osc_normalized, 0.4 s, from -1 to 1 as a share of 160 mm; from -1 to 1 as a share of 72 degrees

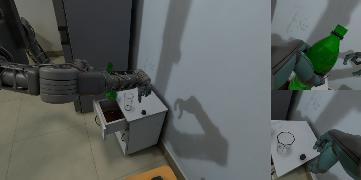R 670 -229 187, 1 0 -100, 72 69 1, 46, tips 15 16 124, 24 78 125, 7 77 126, -10 40 66. L 527 -39 193, 48 -78 -41, -85 -53 1, 65, tips 15 -8 124, 20 -87 126, 3 -89 125, -13 -89 121. Base. Camera 365 -849 766, 30 73 -61, 94 -32 9

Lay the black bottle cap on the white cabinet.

[-0.125, -0.117, 0.085, 0.000, 0.000, 0.000, 0.04, 0.000, 0.000, 0.000, 0.000, 0.000, 0.000, 0.000, 0.000, 0.000, 0.000, 0.000, 0.000, 0.000, 0.000, 0.000, 0.000, 0.000, 0.000, -0.06, 0.000, 0.000, 0.000, 0.000, 0.000, 0.000, 0.000, 0.000, 0.000, 0.000, 0.000, 0.000, 0.000, 0.000, 0.000]
